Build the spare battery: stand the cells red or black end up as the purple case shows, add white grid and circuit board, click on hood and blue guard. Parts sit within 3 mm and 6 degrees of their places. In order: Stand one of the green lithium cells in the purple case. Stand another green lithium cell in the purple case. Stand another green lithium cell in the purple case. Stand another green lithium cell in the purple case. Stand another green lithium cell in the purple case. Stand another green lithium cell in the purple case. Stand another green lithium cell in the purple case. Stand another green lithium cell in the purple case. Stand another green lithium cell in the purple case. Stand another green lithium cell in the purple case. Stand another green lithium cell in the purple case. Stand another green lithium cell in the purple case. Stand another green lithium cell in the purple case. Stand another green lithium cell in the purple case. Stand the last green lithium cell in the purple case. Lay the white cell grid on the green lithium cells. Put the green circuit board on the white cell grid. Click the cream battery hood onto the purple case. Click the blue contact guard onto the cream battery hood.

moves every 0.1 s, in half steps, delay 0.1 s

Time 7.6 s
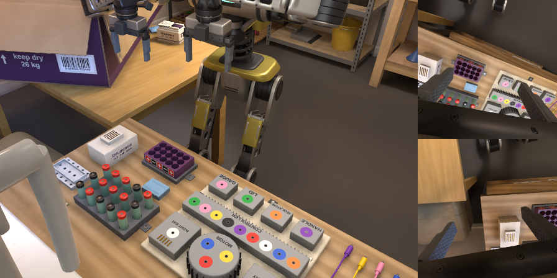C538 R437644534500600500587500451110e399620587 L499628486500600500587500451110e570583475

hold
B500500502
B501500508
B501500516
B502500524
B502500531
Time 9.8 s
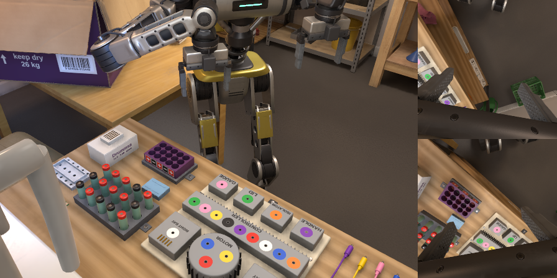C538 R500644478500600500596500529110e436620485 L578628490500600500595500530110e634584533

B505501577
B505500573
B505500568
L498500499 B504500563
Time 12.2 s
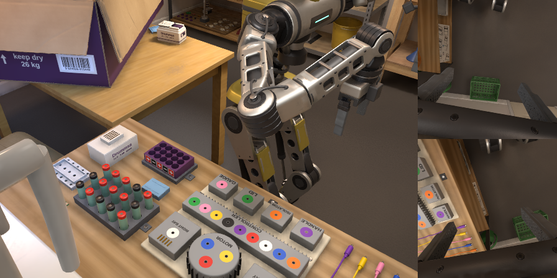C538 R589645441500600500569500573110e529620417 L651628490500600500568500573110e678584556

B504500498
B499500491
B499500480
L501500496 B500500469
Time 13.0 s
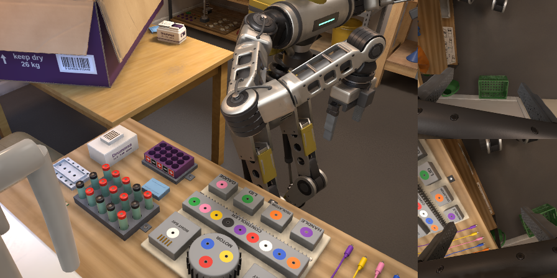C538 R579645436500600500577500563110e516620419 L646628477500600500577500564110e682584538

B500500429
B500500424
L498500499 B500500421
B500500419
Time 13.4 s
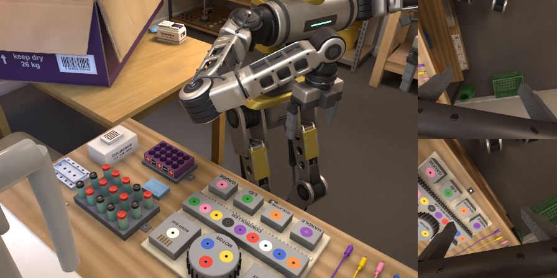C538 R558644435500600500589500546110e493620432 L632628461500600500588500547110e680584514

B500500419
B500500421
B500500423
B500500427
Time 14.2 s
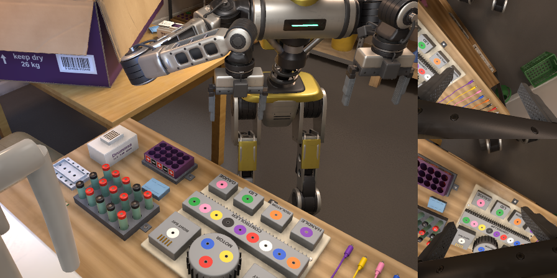C538 R515645448500600500600500504110e455620473 L593628439500600500600500504110e659583466

L503500499 B500500467
R503500499 B500500477
B500500488
L502500501
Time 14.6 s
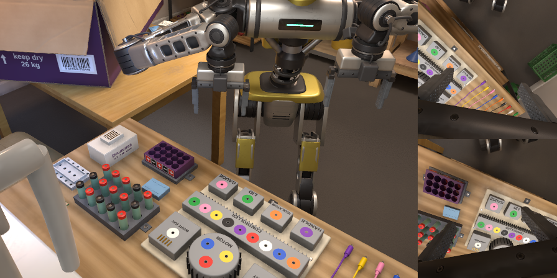C538 R506645454500600500600500493110e449620485 L583628437500600500600500494110e651584457

hold
hold
hold
hold
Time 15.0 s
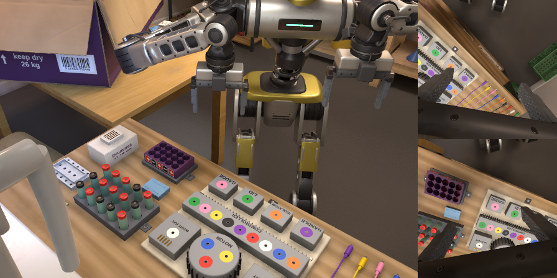C538 R506645454500600500600500492110e449620485 L583628437500600500600500493110e651584456

R496502494501508498500
R485506484501526496500
R467512468502552494500e488512521
R445518454503578491500e484520532
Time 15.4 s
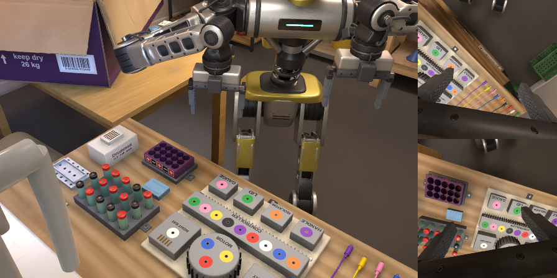C538 R504645452502600501598499479110e448621486 L583628437500600500600500493110e651584456

R420526447503600491500e477518545
R392536445505616493500e474514552
R369542451508626496500e475512555
R349546463509630499500e477508556
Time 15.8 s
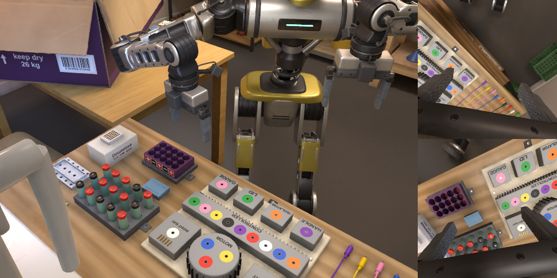C538 R485652441508600500556496417110e444624494 L583628437500600500600500493110e651584456

R341544481507628505500e479504556
R341540498505620508500e480496552
R355534512505604510500e483492545
R380524519505582510500e489494536
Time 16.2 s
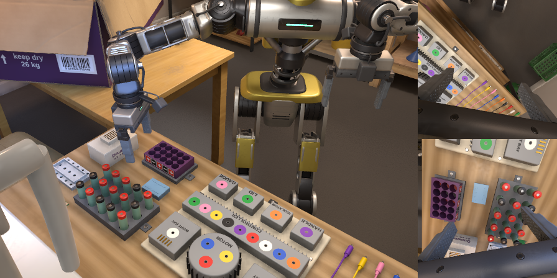C538 R452661438505600499469501405110e440625506 L583628437500600500600500493110e651583456

R416514518503556510500
R455508513500530506500
R483504504
R497500501500502500500
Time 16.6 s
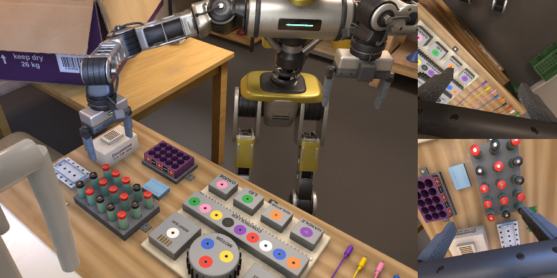C538 R437664441500600500437500422110e438623511 L583628437500600500600500493110e651583456

hold
hold
hold
R500518500500500500460
R502534501500500500460
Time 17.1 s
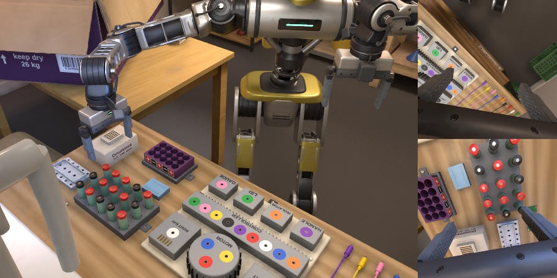C538 R437664441500600500437500422110e438623512 L583628437500600500600500493110e651584456

R502544501502500501460
R502544501500500500460
R501544498500500500466
R500544500
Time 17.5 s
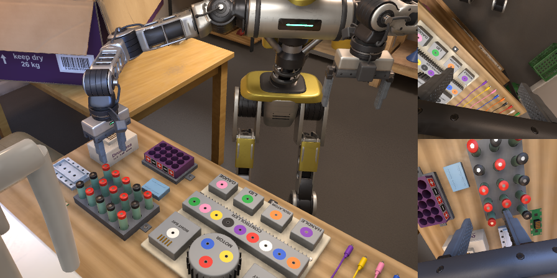C538 R437672441500600500437500422038e438625512 L583628437500600500600500493110e651584456

R500544500
R500544500
R500544500
R500544500
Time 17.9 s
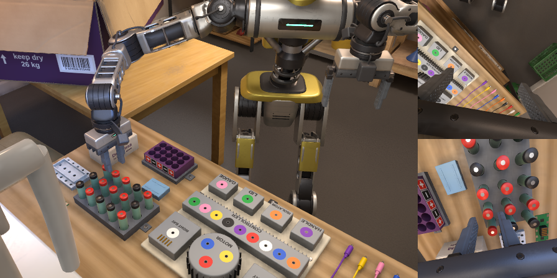C538 R437681441500600501437501422034e438628513 L583628437500600500600500493110e651584456

R500542500
R500538500
R500524500
hold
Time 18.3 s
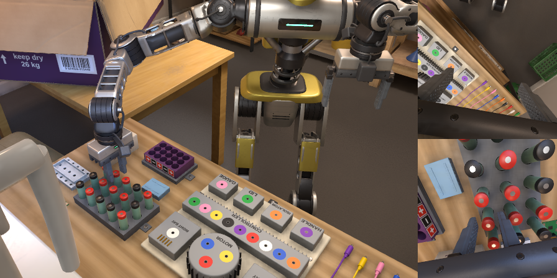C538 R437690441500600501437501422034e439631513 L583628437500600500600500493110e651584456

hold
hold
R500498500499500502481
hold
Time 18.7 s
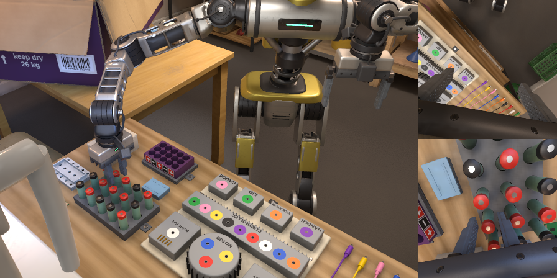C538 R437691441500600500437500422033e440631513 L583628437500600500600500493110e651584456

hold
hold
R500482500500500500494
R500452500
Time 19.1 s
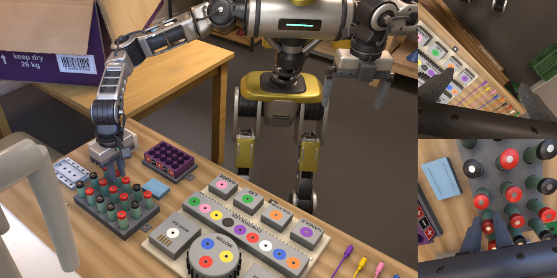C538 R437691441499600500437500422020e439631513 L583628437500600500600500493110e651584456

R504422501
R508404507
R520412527501500498500
R536434552
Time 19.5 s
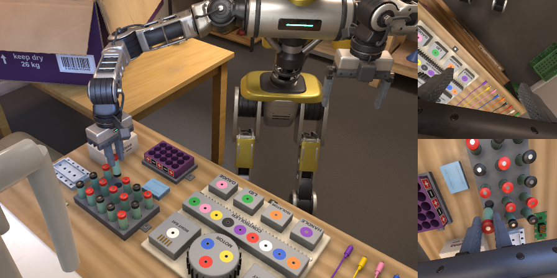C538 R438674442499600500437499422020e438626514 L583628437500600500600500493110e651584456

R552462573500500500500
R560482580
R565496584
R566502586
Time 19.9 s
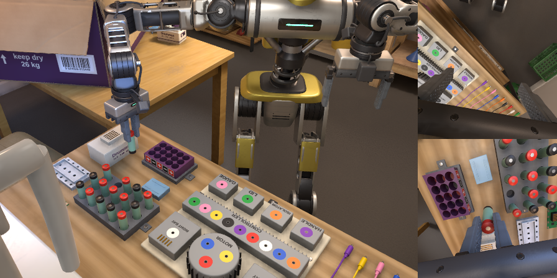C538 R449667457499600499437499422020e434611526 L583628437500600500600500493110e651584456

R563516583
R553536575
R535554556
R513560528
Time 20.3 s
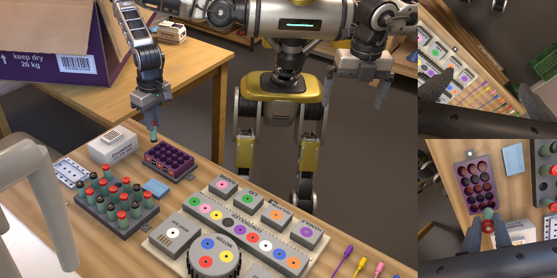C538 R461672474499600500437499422020e436591536 L583628437500600500600500493110e651584456

R501548509501500498500
R497524501
hold
hold
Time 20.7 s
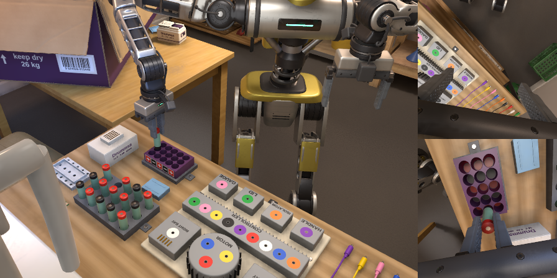C538 R462680476500600500437500422020e436592535 L583628437500600500600500493110e651584456

R500500500
R500502500
R499508502
R497520501
R497534501
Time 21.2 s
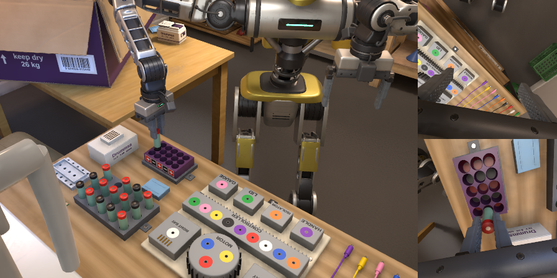C538 R461681476500600500437500422020e436592535 L583628437500600500600500493110e651584456

R500540500
R502538501
R500526500
R500512500
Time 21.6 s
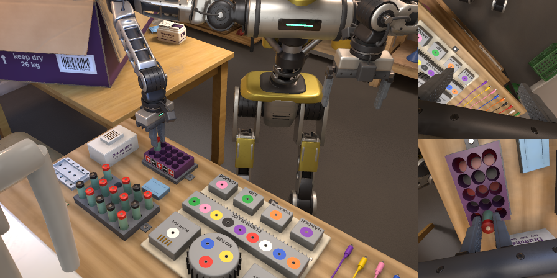C538 R461689476500600500437500422020e435597533 L583628437500600500600500493110e651584456

hold
hold
R500500500500500500510
R500500500500500500508
hold
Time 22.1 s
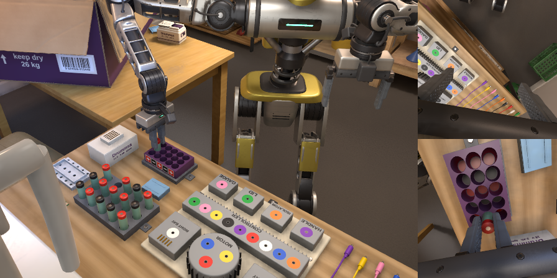C538 R461690476500600500437500422028e435598532 L583628437500600500600500493110e651584456

hold
R500494500
R497468497
R489440489500500500506
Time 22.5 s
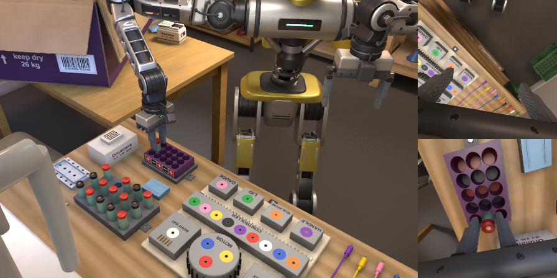C538 R461690476500600500437500422028e435598532 L583628437500600500600500493110e651584456

R464442470
R439460445
R425484432
R420496429
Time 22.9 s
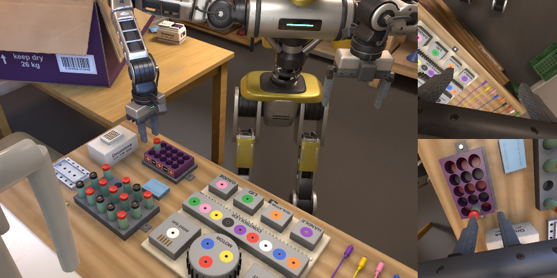C538 R454679470500600500437500422034e435596533 L583628437500600500600500493110e651584456

R418502429
R420508429
R428528437
R439548447
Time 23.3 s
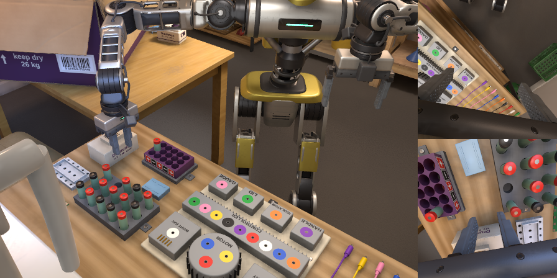C538 R437679455501600500437501422034e434613526 L583628437500600500600500493110e651584456

R463560467
R485558488
R496536499
R500514500
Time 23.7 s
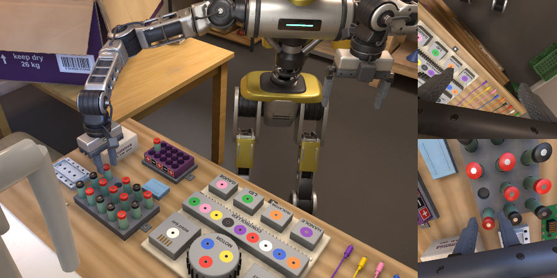C538 R429690447501600500437501422034e437625518 L583628437500600500600500493110e651584456

hold
hold
R499500502500498500481
hold
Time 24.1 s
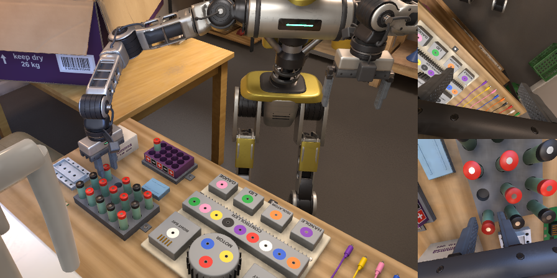C538 R429691447500600500437500422034e437626518 L583628437500600500600500493110e651584456

hold
hold
R501494498
R501468498500498500494
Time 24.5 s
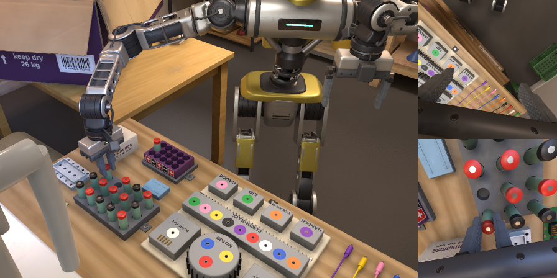C538 R429691447500600500438500422020e437626518 L583628437500600500600500493110e651584456

R500438500499492502500
R503412503499482502500
R511406511500472500500
R532420529501468498500
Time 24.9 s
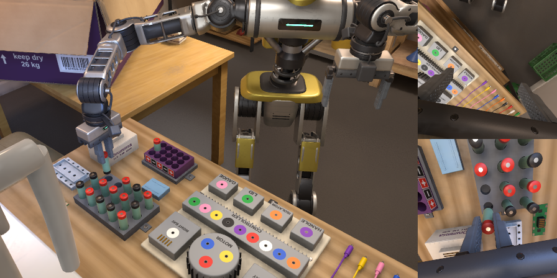C538 R429677448499600500445499416020e436621519 L583628437500600500600500493110e651584456

R553442547500468500500
R567468561500468500500
R575490568501468498500
R579500570501468498500
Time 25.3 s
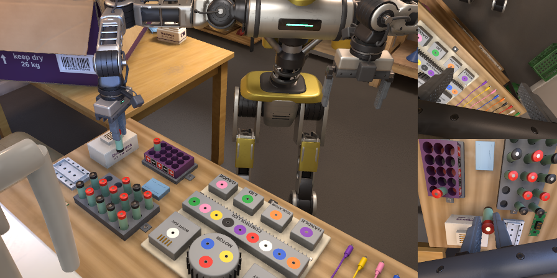C538 R441667458499600500467499406020e434607528 L583628437500600500600500493110e651584456

R579502570501468498500e513432539
R579502570501468498500e516444538
R577506569501468498500
R566526563501466498500
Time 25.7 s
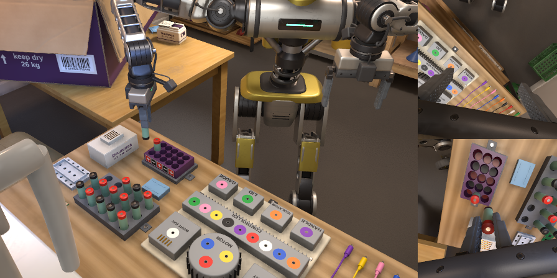C538 R457667473499600499490499400020e437591538 L583628437500600500600500493110e651584456

R552546549501468498500
R528558528501478498500
R507556509500488500500
R497536501
